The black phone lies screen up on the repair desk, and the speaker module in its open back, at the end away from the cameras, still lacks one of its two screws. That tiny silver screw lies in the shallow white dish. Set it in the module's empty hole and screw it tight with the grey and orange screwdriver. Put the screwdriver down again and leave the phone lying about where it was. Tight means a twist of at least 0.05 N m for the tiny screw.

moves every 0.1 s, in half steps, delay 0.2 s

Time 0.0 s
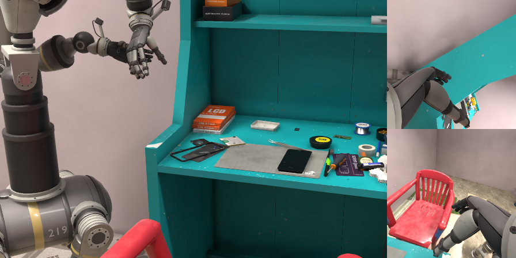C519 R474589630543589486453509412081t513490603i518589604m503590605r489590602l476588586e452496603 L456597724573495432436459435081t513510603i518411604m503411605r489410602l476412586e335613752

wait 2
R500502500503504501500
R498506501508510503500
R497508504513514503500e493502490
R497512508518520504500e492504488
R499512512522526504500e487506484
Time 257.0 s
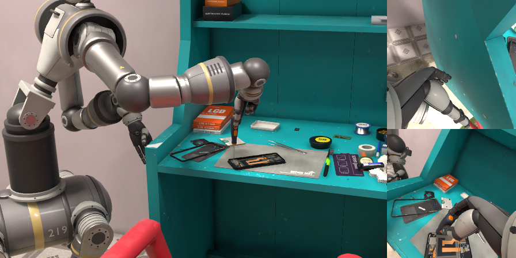C519 R529631637475597504515500599014t513525604i520553606m506550605r491537547l482535543e464597595 L464668675525541412469418453081t513510603i518411604m503411605r489410602l476412586e391663750

hold
hold
R499498498
R497496499
R496498500
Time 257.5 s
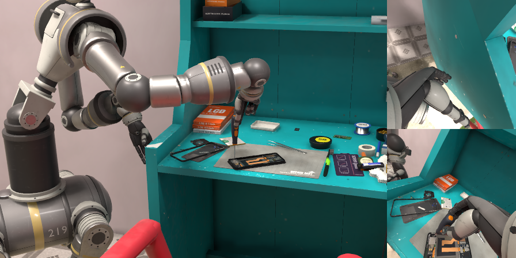C519 R529631637475597504515500599014t513525604i520553606m506550605r491537547l482535543e464597595 L464668675525541412469418453081t513510603i518411604m503411605r489410602l476412586e391663750

R496500500
hold
R498502501
hold
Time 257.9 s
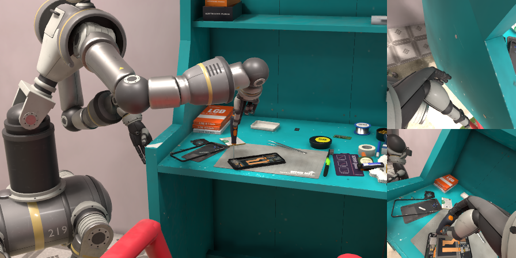C519 R529631637475597504515500599014t513525604i520553606m506550605r491537547l482535543e463598595 L464668675525541412469418453081t513510603i518411604m503411605r489410602l476412586e391663750

R500502500
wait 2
R500498500
hold
R498500501
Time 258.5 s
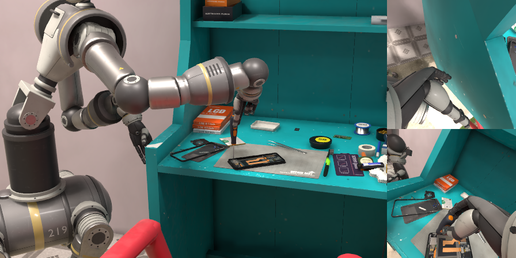C519 R528631637475597504515500599014t513525604i520553606m506550605r491537547l482535543e463598595 L464668675525541412469418453081t513510603i518411604m503411605r489410602l476412586e391663750

R498502501
hold
hold
hold
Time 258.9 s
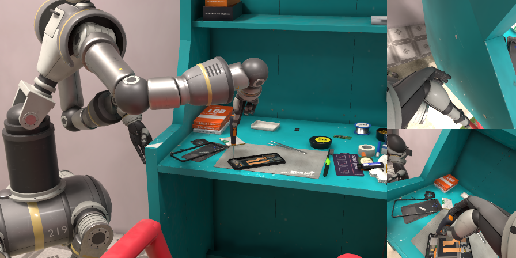C519 R528631637475597504515500599014t513524604i520553606m506550605r491537547l482535543e463598595 L464668675525541412469418453081t513510603i518411604m503411605r489410602l476412586e391663750

R500504500
R500508500500504500500
R501508497500526500500t501511498
R500508496500552500500
R497506495501564502500
R497506495501566502500
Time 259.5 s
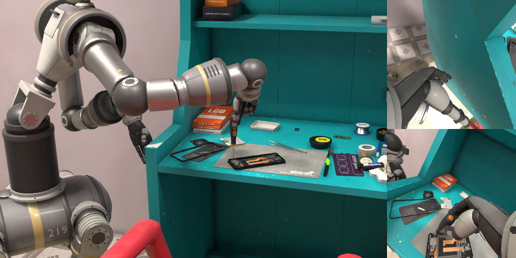C519 R528632637476597507528500596014t513525604i520553606m506550605r491537547l482535543e459604595 L464668675525541412469418453081t513510603i518411604m503411605r489410602l476412586e391663750

R497508495500566500500e443542498
R496508493500566500500t504510497i499490497
R495506494500566500500
R495506496500566500500
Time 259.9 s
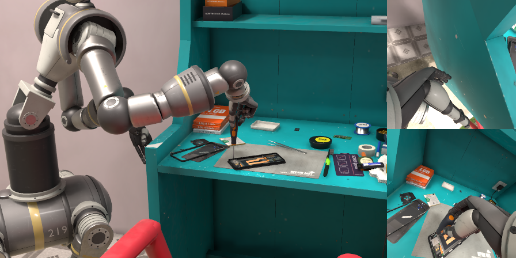C519 R528632636482597518570500572014t511525605i520552606m506551605r491537547l482535543e447613595 L464668675525541412469417453081t513510603i518411604m503411605r489410602l476412586e391663750

R495506498500566500500
R495506498501566502500
R494506496501566502500
R495506498500568500500t505510497m499497499
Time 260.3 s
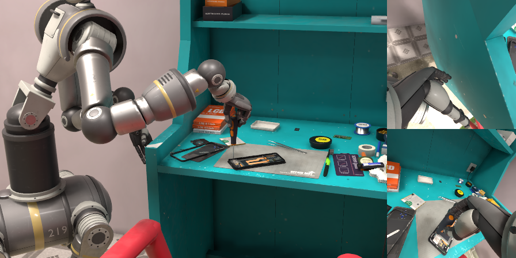C519 R528632636492597523593499537014t511525604i521552606m506551605r491537547l482535543e440617595 L464668675525541412469418453081t513510603i518411604m503411605r489410602l476412586e391663750

R493506499498568501500
R494506501500566500500
R496506500500566500500
R494506501501566502500
